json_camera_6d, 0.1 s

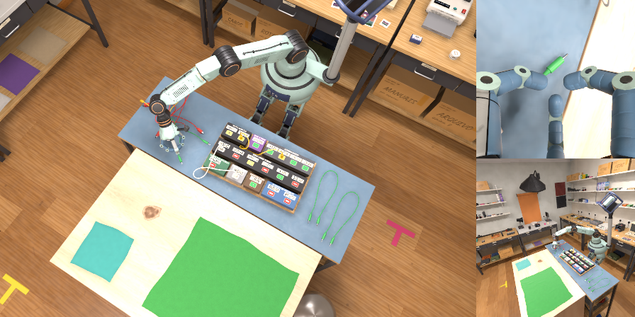R -289 -34 1718, 23 80 56, -61 56 -55, 22, tips 0 -19 132, 16 9 132, -16 10 131. Base. Camera 1626, 2 -38 -92
{"arm": {"position": [-0.289, -0.034, 1.718], "rotation": [0.756, 0.221, -0.617, -0.614, 0.565, -0.551], "gripper": 0.022, "thumb": [0.000, -0.019, 0.132], "index": [0.016, 0.009, 0.132], "middle": [-0.016, 0.010, 0.131]}, "base": [0.000, 0.000, 0.000]}

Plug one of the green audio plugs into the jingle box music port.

{"arm": {"position": [-0.289, -0.032, 1.721], "rotation": [0.758, 0.217, -0.615, -0.611, 0.566, -0.553], "gripper": 0.024, "thumb": [0.000, -0.021, 0.132], "index": [0.017, 0.010, 0.133], "middle": [-0.017, 0.010, 0.133]}, "base": [0.000, 0.000, 0.000]}
